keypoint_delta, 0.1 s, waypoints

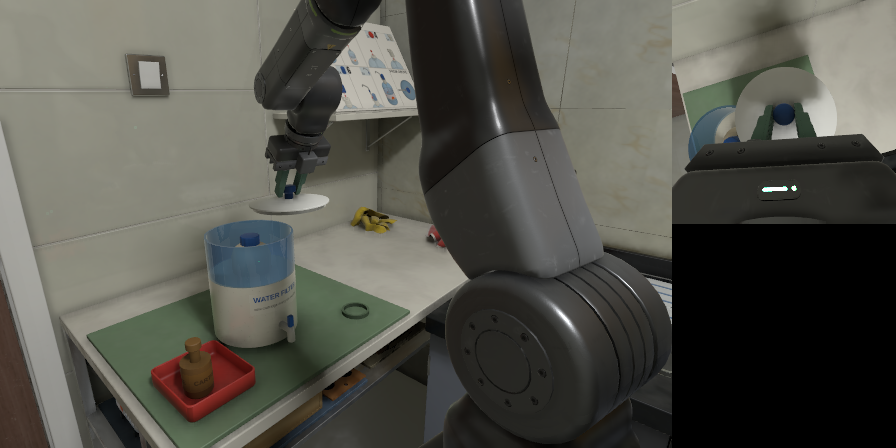R -100 175 805, -29 85 44, 83 -1 56, 29. Camera 439, 0 30 95, 100 1 0

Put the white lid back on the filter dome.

R456483425515502503466503475
